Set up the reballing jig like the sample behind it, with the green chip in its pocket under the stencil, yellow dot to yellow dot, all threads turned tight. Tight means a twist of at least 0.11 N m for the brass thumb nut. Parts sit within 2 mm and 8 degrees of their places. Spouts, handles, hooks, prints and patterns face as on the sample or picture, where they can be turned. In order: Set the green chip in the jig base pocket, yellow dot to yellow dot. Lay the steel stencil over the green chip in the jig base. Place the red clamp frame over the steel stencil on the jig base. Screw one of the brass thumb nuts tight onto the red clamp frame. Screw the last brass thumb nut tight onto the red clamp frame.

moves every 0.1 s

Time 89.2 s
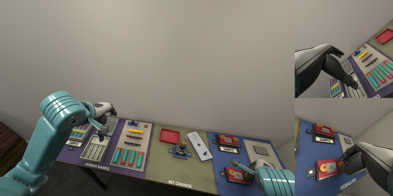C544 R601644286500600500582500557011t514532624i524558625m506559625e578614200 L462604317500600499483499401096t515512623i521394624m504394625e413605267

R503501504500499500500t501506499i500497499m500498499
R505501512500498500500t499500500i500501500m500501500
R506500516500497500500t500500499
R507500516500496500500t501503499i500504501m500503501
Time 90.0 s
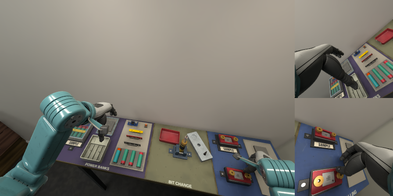C544 R606644292500600500578500563024t518527624i524566625m506566625e582614206 L462604317500600499483499401096t515512623i521394624m504394625e413605266

R509501494500496500500t496495500
R507501491500496500500t495494500
R502502489500496500500t494493501m501501500
R497502488500495500500t494491501
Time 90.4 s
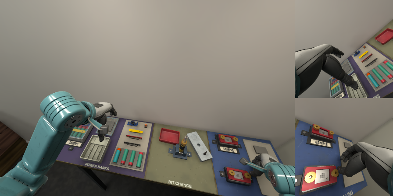C544 R609643289501600501575499567025t514529623i524569625m506569625e584612202 L462604317500600499483499401096t515512623i521394624m504394625e413605266

R493502489499495501500t496489502
R490502492499496501500t500489502
R489501497500496500500t502492501
R488500500500496500500t503496501
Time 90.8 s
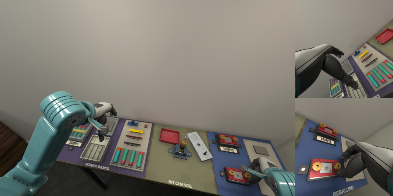C544 R605644287500600500570500571037t512517625i524569625m507569625e584611198 L462604317500600499483499401096t515512623i521394624m504394625e413605267

R490500504500497500500t503503500
R492500507500497500500t502507500
R495500510500496500500
R498500511500496500500t501505499
